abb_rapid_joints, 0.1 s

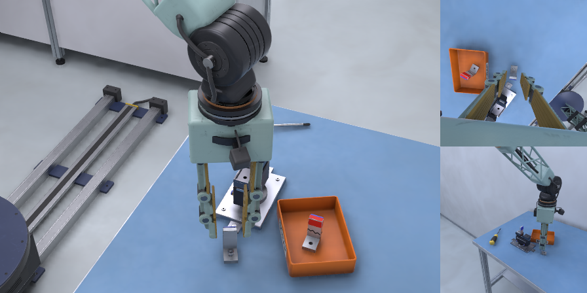R joints 9 55 74 0 51 -124, 969 -142 79, 0 0 -100, -90 -44 0, 43. Torso joints 166. Camera 1259 -827 881, -31 69 -65, 92 40 -1
MoveAbsJ [8.6,55.0,74.4,0.0,50.7,-124.5], vmax, fine, tool0;
g_MoveTo 42.8;
Set_torso [166.2];

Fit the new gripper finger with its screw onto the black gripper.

MoveAbsJ [8.6,56.1,74.9,0.0,48.8,-124.5], vmax, fine, tool0;
